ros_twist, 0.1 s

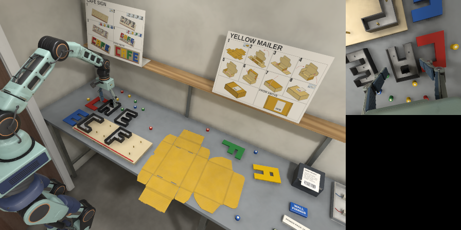R 630 90 840, -1 0 -100, -3 100 0, 103. Base. Camera -151 -836 1760, 66 36 -66, 52 -85 5

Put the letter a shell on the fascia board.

twist: {linear: {x: 0.001, y: 0.002, z: -0.060}, angular: {x: 0.00, y: 0.00, z: 0.00}}
gripper: {position: 0.103}
cmd_vel: {linear: {x: 0.000, y: 0.000}, angular: {z: 0.00}}
